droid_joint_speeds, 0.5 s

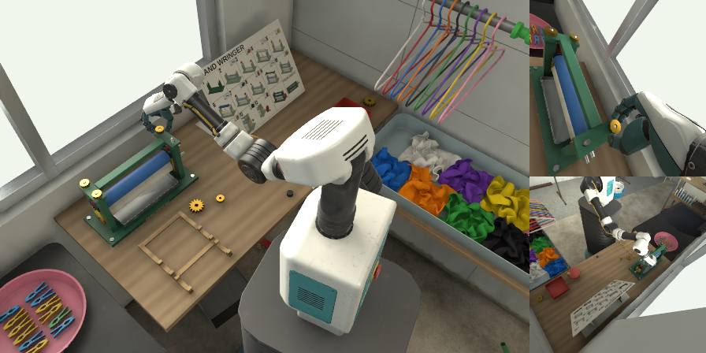R joints 54 14 69 28 -86 -25, 664 -297 206, 3 2 -100, 91 41 4, 28, tips 15 25 124, 24 68 125, 6 69 125, -10 41 65, -22 39 59. Torso joints 364. Base. Camera -99 469 1255, 29 -55 -78, -89 -46 0

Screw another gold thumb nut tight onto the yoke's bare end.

[0.19, 0.03, -0.37, 0.03, 0.12, -0.15, 0.70, 0.000, 0.000, 0.000, -0.001, -0.002, 0.000, 0.000, 0.000, 0.000, 0.000, 0.000, 0.000, 0.000, 0.000, 0.000, 0.000, 0.000, 0.000, 0.000]
